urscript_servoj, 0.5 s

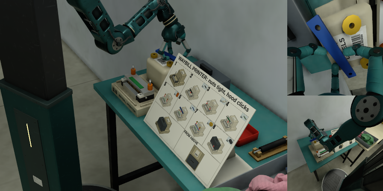R joints 10 21 93 -36 -93 -125, 496 -139 148, -1 -1 -100, -28 96 -1, 42, tips 0 -30 137, 24 14 137, -25 15 136. Torso joints 758. Base. Camera -843 -955 994, 68 49 -55, 59 -81 0
servoj([0.1698, 0.3593, 1.6243, -0.6298, -1.6289, -2.1808])
rq_move(183)
set_thumb([0.000, -0.030, 0.137])
set_index([0.024, 0.014, 0.137])
set_middle([-0.025, 0.015, 0.136])
set_torso([0.758])
set_base([0.000, 0.000, 0.0000])

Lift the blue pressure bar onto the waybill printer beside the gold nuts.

servoj([0.1703, 0.3740, 1.7074, -0.6355, -1.7099, -2.2403])
rq_move(184)
set_thumb([0.000, -0.029, 0.137])
set_middle([-0.025, 0.015, 0.138])
